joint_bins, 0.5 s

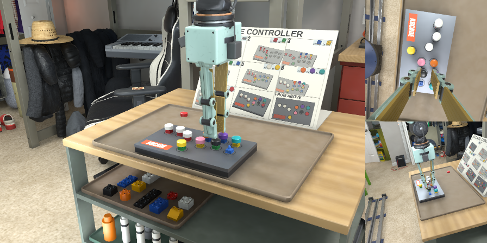R joints -9 47 110 0 23 -81, 756 112 86, 0 0 -100, 100 -1 0, 31. Torso joints 150. Camera 35 -286 418, 77 53 -36, 55 -83 -4

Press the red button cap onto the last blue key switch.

111 142 81 128 161 145 51 128
